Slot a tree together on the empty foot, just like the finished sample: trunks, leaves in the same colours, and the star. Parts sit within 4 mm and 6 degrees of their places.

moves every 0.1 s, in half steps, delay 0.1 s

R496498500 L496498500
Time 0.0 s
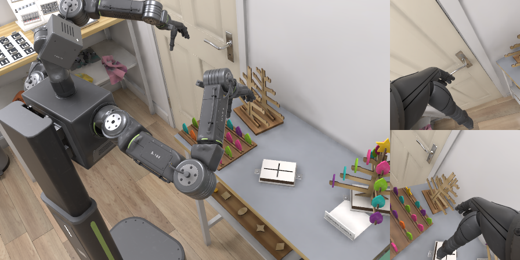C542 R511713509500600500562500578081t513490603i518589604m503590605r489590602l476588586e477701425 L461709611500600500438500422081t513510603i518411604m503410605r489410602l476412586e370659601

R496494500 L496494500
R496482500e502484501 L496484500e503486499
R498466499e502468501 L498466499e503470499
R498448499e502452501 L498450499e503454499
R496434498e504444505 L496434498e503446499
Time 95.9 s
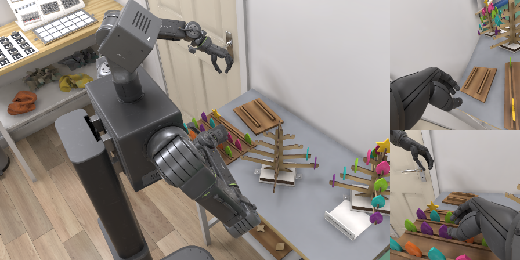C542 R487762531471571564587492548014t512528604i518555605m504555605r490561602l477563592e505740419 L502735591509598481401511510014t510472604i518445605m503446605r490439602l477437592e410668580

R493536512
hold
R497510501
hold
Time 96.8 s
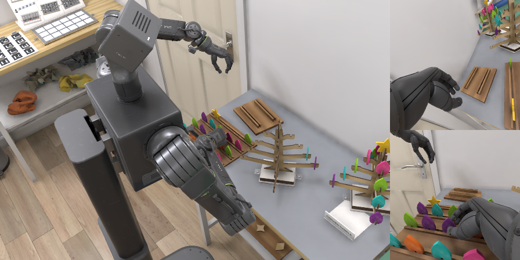C542 R486768533472571564587492548009t512531604i518552606m504552606r490561602l477563592e502740422 L502735591509598481401511510014t510472604i518445605m503446605r490439602l477437592e410668580

Ri500496500
hold
Rt500503499m500497499
Rt500504498i499497499m500496498
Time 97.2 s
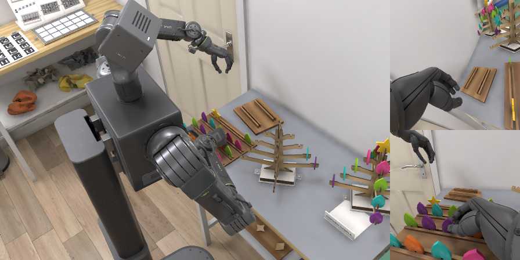C542 R486768533472571564587492548002t513533605i518548606m503548606r490561602l477563592e502740422 L502735591509598481401511510014t510472604i518445605m503446605r490439602l477437592e410668580

Rt499504498i499496499m500495498
Rt499504497i498496498m500495497
Rt499506497i499496498m500495497
Rt500509496
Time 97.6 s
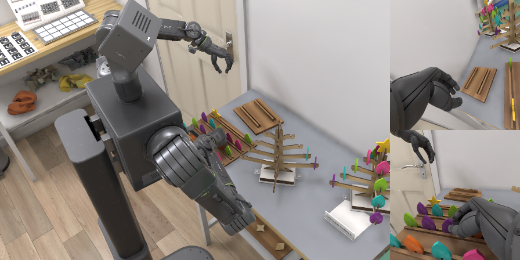C542 R486768533472571564587492548001t512533604i517546605m503546605r490561602l477563592e502740422 L502735591509598481401511510014t510472604i518445605m503446605r490439602l477437592e410668580

hold
hold
R499496497
R499492497
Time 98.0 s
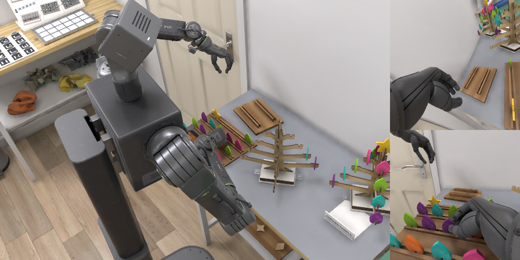C542 R486768533472571564587492548000t512534603i517546605m503546605r490561602l477563592e502740422 L502735591509598481401511510014t510472604i518445605m503446605r490439602l477437592e410668580

R499486497
R499484497
R499480497
R501474498
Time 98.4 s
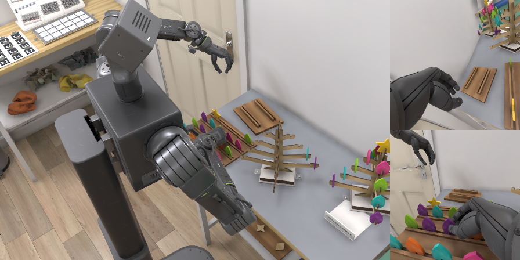C542 R486767533472571564587492548000t512534603i517546605m503546605r490561602l477563592e502740422 L502735591509598481401511510014t510472604i518445605m503446605r490439602l477437592e410668580

R504454497500498500500
R507428499500496500500e532484512
R515402501500490500500e553472519
R528382503500484500500e569460523
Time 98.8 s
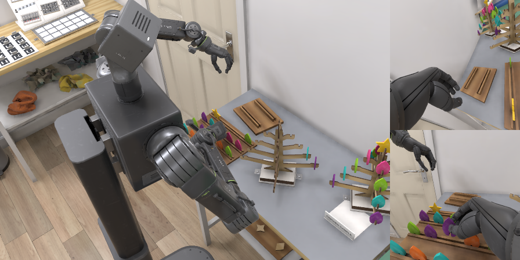C542 R486759533471571564587492549000t512534603i517546605m503546604r490561602l477563592e504739422 L502735591509598481401511510014t510472604i518445605m503446605r490439602l477437592e410668580

R542374506500478500500e584446524
R556374509500474500500e594434523
R575382512501472498500e602420518
R592394515501470498500e604408510
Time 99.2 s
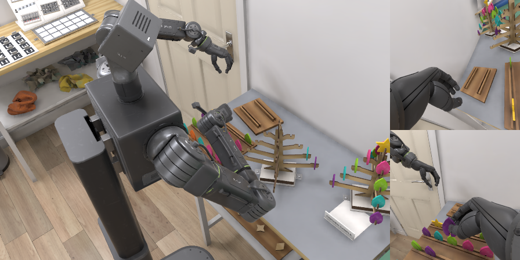C542 R493740535464571560581492558000t512534603i517547605m503546604r490561602l477563592e516732426 L502735591509598481401511510014t510472604i518445605m503446605r490439602l477437592e410668580

R608408514500468500500
R621422510500468500500
R632440499500468500500
R637454484502468501500
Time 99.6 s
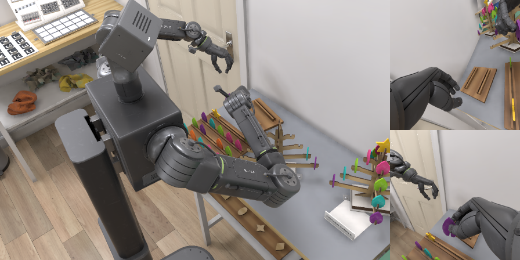C542 R510726537454572552569492572000t512534603i517547605m503546604r490561602l477563592e532717426 L502735591509598481401511510014t510472604i518445605m503446605r490439602l477437592e410668580

R638474466502468501500
R637492450502470501500
R628514437502470501500
R619534429502472501500
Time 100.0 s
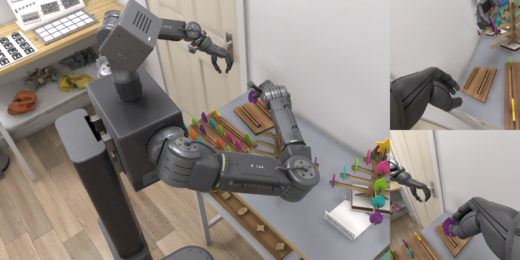C542 R534723531445572542554492584000t512534603i517547605m503546604r490561602l477563592e543701417 L502735591509598481401511510014t510472604i518445605m503446605r490439602l477437592e410668580

R603556430502474501500
R586572437502476501500
R563584450502478501500
R545588463501482498500
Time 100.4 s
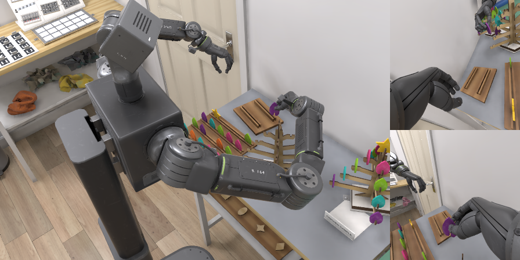C542 R548732522440571535543492590000t512534603i517547605m503546604r490561602l477563592e543703414 L502735591509598481401511510014t510472604i518445605m503446605r490439602l477437592e410668580

R527582474501488498500
R516574483
R507560490
R503546495
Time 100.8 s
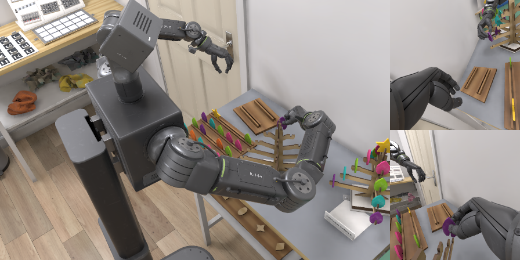C542 R552745518437571532537492592000t512534603i517547605m503546604r490561602l477563592e539709415 L502735591509598481401511510014t510472604i518445605m503446605r490439602l477437592e410668580

R500528496
hold
hold
hold
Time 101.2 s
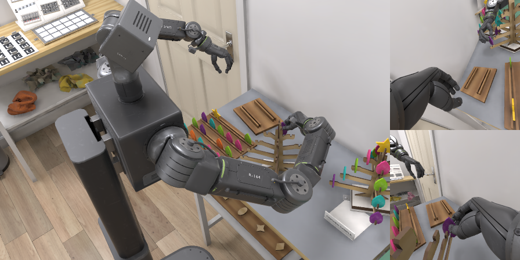C542 R553750518438571531537492593000t512534603i517547605m503546604r490561602l477563592e537712417 L502735591509598481401511510014t510472604i518445605m503446605r490439602l477437592e410668580

hold
R500498500502494501500
R502498501505488503500
R502498501505488503500
hold
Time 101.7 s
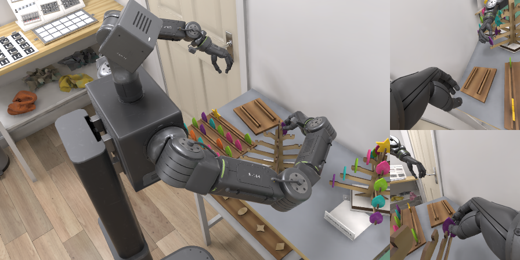C542 R553750518436571530534491594000t512534603i517547605m503546604r490561602l477563592e537712418 L502735591509598481401511510014t510472604i518445605m503446605r490439602l477437592e410668580

R498504499
R497508496
R497514496
R499518497
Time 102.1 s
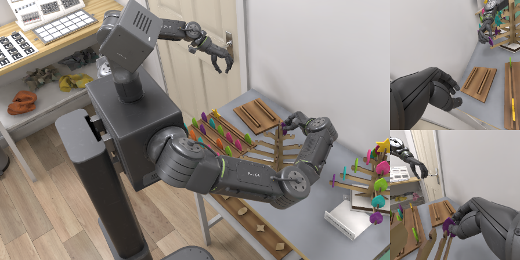C542 R553751518435570529532490594000t512534603i517547605m503546604r490561602l477563592e537712420 L502735591509598481401511510014t510472604i518445605m503446605r489439602l477437592e410668580

R499522497
R499522497
R499518497
R499514497
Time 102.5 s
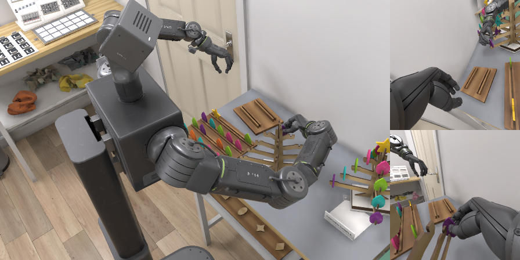C542 R553754518435570529532490594000t512534603i517547605m503546604r490561602l477563592e536713421 L502735591509598481401511510014t510472604i518445605m503446605r490439602l477437592e410668580

hold
R497504496
hold
hold
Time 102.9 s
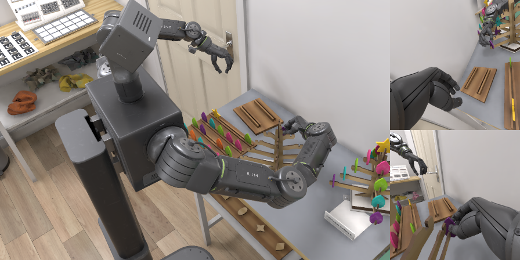C542 R553756518435570529532490594000t512534603i517547605m503546604r490561602l477563592e535714422 L502735591509598481401511510014t510472604i518445605m503446605r490439602l477437592e410668580

hold
Rt499491502i500506500m500507500
Rt498486502i499506500
Rt498481502i498506500m501507499
Rt500493501i500506500m500507500
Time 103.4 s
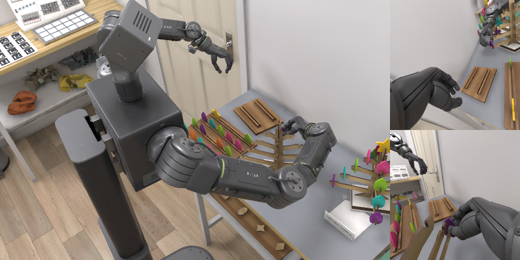C542 R553756518435570529532490594010t511528604i516550605m503550604r490561602l477563592e535714422 L502735591509598481401511510014t510472604i518445605m503446605r490439602l477437592e410668580

Rt501504500i501503500m500503501
Rt501509499i502501500
Rm500499501
hold
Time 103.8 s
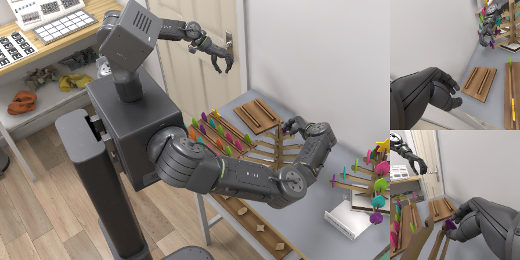C542 R553756518435570529532490594019t511524605i517555605m503556605r490561602l477563592e535714422 L502735591509598481401511510014t510472604i518445605m503446605r490439602l477437592e410668580

hold
R508482493t500501500
R514464491
R506438497498500499500e523468487
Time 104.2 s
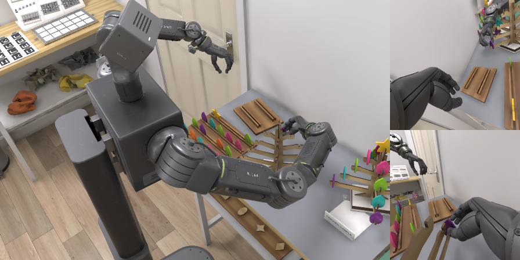C542 R554754518435570529532490594015t511527604i517555605m503555605r490561602l477563592e536713422 L502735591509598481401511510014t510472604i518445605m503446605r490439602l477437592e410668580

R485418508496502500500
R456406524491508500500
R425404539487512500500
R402412548484516501500
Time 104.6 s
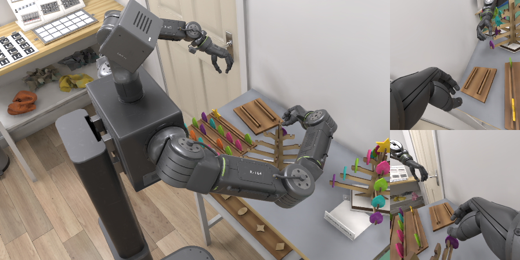C542 R551743520436571528534493594014t511528604i517555605m503555605r490561602l477563592e539709419 L502735591509598481401511510014t510472604i518445605m503446605r490439602l477437592e410668580

R386422553482520500500
R375438552484524501500
R367454547486526501500
R360476539490530502500
